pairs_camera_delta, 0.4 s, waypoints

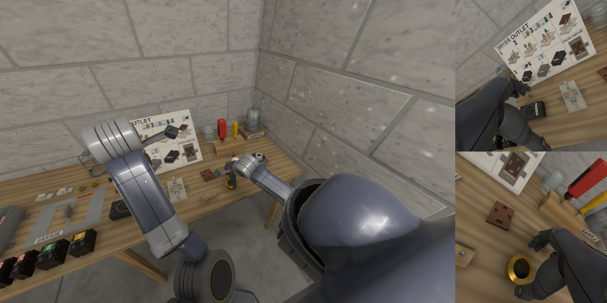R 17 134 742, 0 74 67, -30 -64 71, 72, tips 15 3 125, 23 90 125, 6 91 125, -10 40 65, -22 39 59. L -247 69 473, 0 75 67, 59 54 -60, 96, tips 15 12 123, 21 -106 124, 4 -106 125, -13 -107 122, -28 -104 102. Base. Camera 648, 0 -74 -67

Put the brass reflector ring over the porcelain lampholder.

R: position x=+1 y=+9 z=+7 rotation rx=+0.0 ry=+0.1 rz=+0.1 grip=+1 thumb thumb_x=+0 thumb_y=+0 thumb_z=+0 index index_x=+0 index_y=-1 index_z=+0 middle middle_x=+0 middle_y=+0 middle_z=+0 ring ring_x=+0 ring_y=+0 ring_z=+1 little little_x=+1 little_y=-1 little_z=+0 | L: position x=+0 y=+0 z=+0 | base forward=+0 left=+0 turn_left=+0.0
